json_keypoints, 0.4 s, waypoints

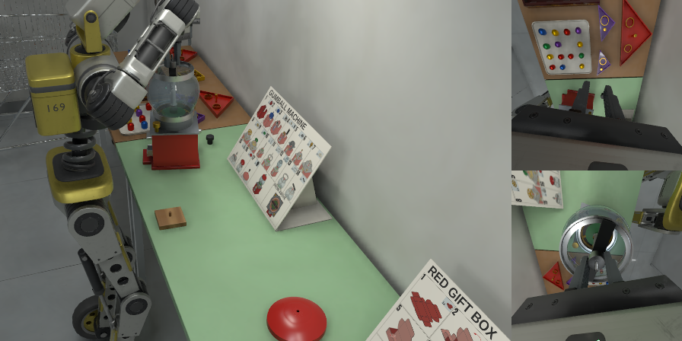R 303 177 355, 0 1 -100, -95 -30 -1, 27. L 420 446 317, 0 0 -100, 97 -26 0, 26. Base. Camera -103 -1436 1024, 34 77 -54, 93 -38 5
{"right": {"points": [303.1, 176.2, 474.6, 325.8, 184.1, 354.7, 281.1, 169.9, 354.4]}, "left": {"points": [420.5, 445.9, 437.3, 442.6, 440.3, 317.2, 398.0, 452.1, 317.3]}, "base": [0.0, 0.0, 0.000]}

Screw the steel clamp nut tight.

{"right": {"points": [302.8, 175.9, 474.7, 332.2, 187.2, 354.8, 274.0, 166.2, 354.5]}, "left": {"points": [419.6, 445.2, 437.2, 442.6, 440.2, 317.3, 398.0, 452.1, 317.2]}, "base": [-0.3, 0.0, 0.000]}
